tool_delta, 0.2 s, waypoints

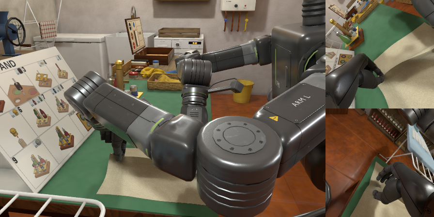R 84 348 541, 0 100 0, -15 0 -99, 29, tips 15 25 124, 21 69 125, 4 69 125, -13 70 122, -28 72 109. L -108 348 573, 0 100 0, -15 0 -99, 0, tips 13 -42 124, 16 -53 126, 6 -45 63, -10 -43 56, -22 -42 51. Base. Camera 385, 0 36 93, 100 0 0

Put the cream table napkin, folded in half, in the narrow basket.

R500498503500500500501t500500500i500500500m500499500r500500500l500500500 L500500500500500500501t506471486i507530484m500500500r500500500l501501500 B500500500
